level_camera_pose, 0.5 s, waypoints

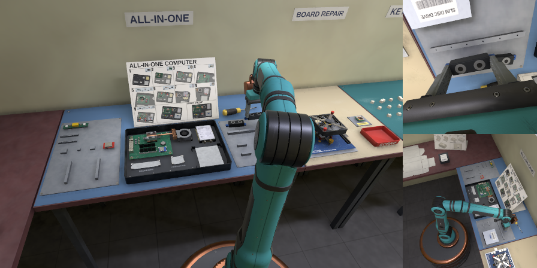R 275 697 967, 0 100 0, -97 0 -26, 75. Camera 786, 2 65 76, 100 -3 0
R569674492500600500403500474075

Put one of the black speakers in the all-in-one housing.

R526673464500600500403500476065
